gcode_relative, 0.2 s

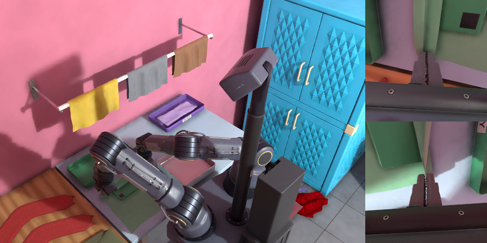R 495 77 48, 27 0 -96, 96 2 27, 2. L 494 282 43, 27 1 -96, -96 -2 -27, 2. Base. Camera -489 761 1351, 55 -53 -65, -69 -73 2

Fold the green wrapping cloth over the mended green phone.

T1 G91 G1 X-9.7 Y-0.5 Z-2.5 A0.3 B-4.4 C0.0 S3.0
T2 G91 G1 X-8.9 Y0.5 Z-2.0 A-0.2 B-4.1 C0.0 S3.5
